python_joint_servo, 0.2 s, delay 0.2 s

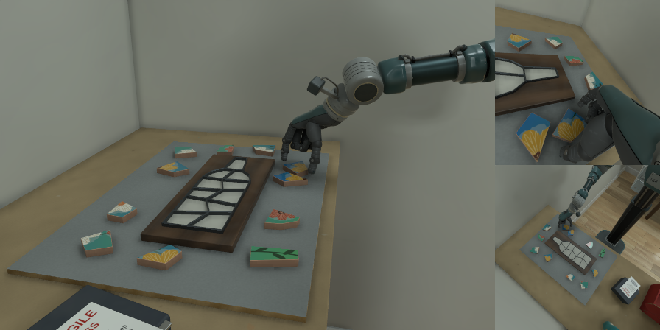R joints -26 38 1 109 7 -49 68, 389 -352 33, 16 18 -97, 76 -65 0, 52, tips 15 1 124, 15 93 125, 6 43 74, -10 40 66, -21 39 59. Torso joints 800. Base. Camera 276 502 354, 24 -90 -36, -97 -26 0
arm.servo_j([-0.454, 0.661, 0.025, 1.902, 0.128, -0.861, 1.192])
arm.gripper.move(0.052)
arm.move_thumb(0.015, 0.001, 0.124)
arm.move_index(0.015, 0.093, 0.125)
arm.move_middle(0.006, 0.043, 0.074)
arm.move_ring(-0.010, 0.040, 0.066)
arm.move_little(-0.021, 0.039, 0.059)
torso.move(0.800)
base.move(0.000, 0.000, 0.000)

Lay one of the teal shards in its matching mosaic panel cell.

arm.servo_j([-0.445, 0.647, 0.016, 1.874, 0.116, -0.839, 1.189])
arm.move_little(-0.021, 0.039, 0.060)
